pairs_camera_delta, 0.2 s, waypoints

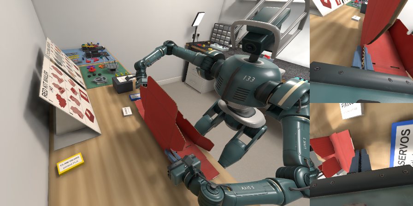R -73 -20 862, 7 100 -3, -42 6 91, 4. L 55 196 569, -48 -33 81, 87 -26 41, 3. Base. Camera 535, 5 -81 -59

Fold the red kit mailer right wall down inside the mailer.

R: position x=+5 y=-6 z=-24 rotation rx=-7.1 ry=+2.1 rz=-5.2 grip=+17 | L: position x=+0 y=+5 z=+5 rotation rx=+1.4 ry=-0.3 rz=+0.6 grip=-3 | base forward=+0 left=+0 turn_left=+0.0
